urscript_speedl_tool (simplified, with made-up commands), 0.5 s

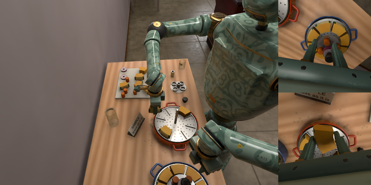R 33 709 520, 0 100 1, 0 -1 100, 46. L 172 640 213, 0 100 0, 32 0 -95, 36. Base. Camera 867, -5 75 67, 100 7 0

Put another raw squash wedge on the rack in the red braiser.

right: speedl(in_tool([-0.162, -0.164, 0.044, 0.00, 0.00, -0.04]), a=5)
right: rq_move(158)
left: speedl(in_tool([0.000, 0.000, 0.000, 0.00, 0.00, 0.00]), a=5)
left: rq_move(172)
set_base([0.000, 0.000, 0.000])
